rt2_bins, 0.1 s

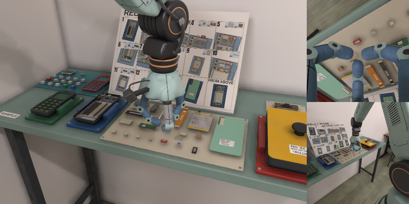R 428 -146 51, 1 0 -100, 83 56 1, 14, tips 0 -16 133, 13 7 132, -13 7 132. Camera -39 -345 397, 79 38 -48, 42 -91 -2

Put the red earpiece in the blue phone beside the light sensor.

0 128 128 127 128 128 128 228 128 128 128 128 128 128 128 128 128
